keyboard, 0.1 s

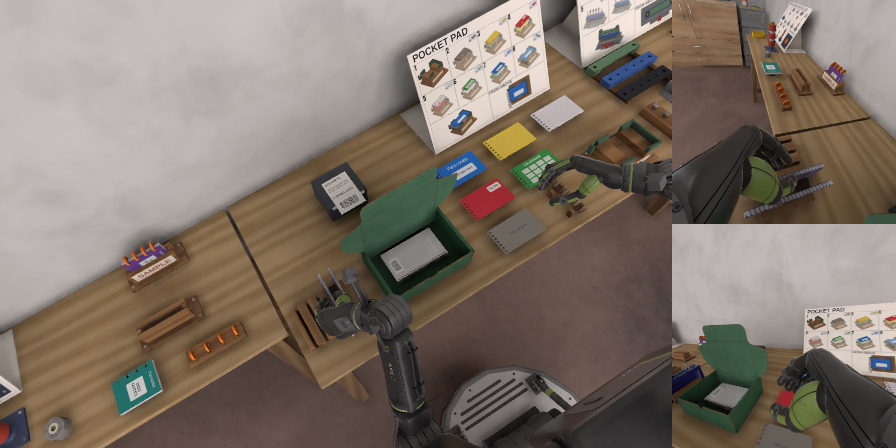R 348 867 495, -73 65 -21, -48 -26 84, 25, tips 15 27 125, 21 67 125, 4 67 125, -12 68 122, -28 69 109. L -148 940 299, -18 74 65, 86 -20 47, 15, tips 15 -32 124, 21 -62 126, 4 -61 125, -12 -62 121, -27 -64 109. Base. Camera 1070, -13 88 46, 99 15 0

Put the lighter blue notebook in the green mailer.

L> f9 w1 k1 l1 x1
